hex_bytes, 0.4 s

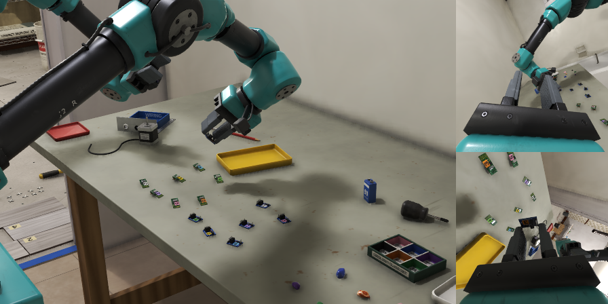R -58 524 1418, -76 64 12, -65 -73 -22, 25. L -181 409 1561, 64 -39 -67, -40 57 -71, 36. Camera 660, -2 38 93, 100 4 0

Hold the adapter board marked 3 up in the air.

7038A577E6BE6B2B11C497DF7B886A8008008009EB
